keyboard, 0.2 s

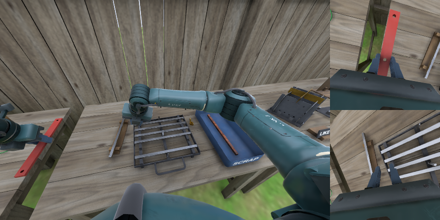R -133 395 379, -26 91 32, 96 26 4, 26. L -475 386 271, -8 91 41, 98 0 21, 28. Base. Head -13 40. Camera 522, 0 64 76, 100 0 0

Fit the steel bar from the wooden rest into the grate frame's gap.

R> a49 f4 s4 k1 e1 j1 L> x28
